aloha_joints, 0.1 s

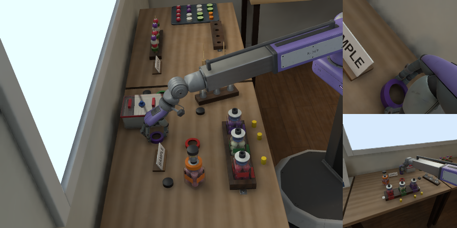R joints 6 83 244 1 -46 0, 879 -68 17, 0 1 -100, 99 -10 0, 50, tips 15 13 122, 24 77 123, 6 78 123, -8 29 71, -16 30 62. Torso joints 684. Base. Camera 1130 1054 1071, -21 -74 -64, -93 34 -9
[0.103, 1.452, 0.244, 0.009, -0.802, -0.001, 0.54, 0.015, 0.013, 0.122, 0.024, 0.077, 0.123, 0.006, 0.078, 0.123, -0.008, 0.029, 0.071, -0.016, 0.030, 0.062, 0.684, 0.000, 0.000, 0.000]

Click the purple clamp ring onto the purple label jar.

[0.102, 1.458, 0.243, 0.008, -0.807, -0.001, 0.38, 0.017, 0.043, 0.115, 0.022, 0.057, 0.120, 0.006, 0.063, 0.119, -0.008, 0.029, 0.068, -0.016, 0.030, 0.061, 0.684, 0.000, 0.000, 0.000]
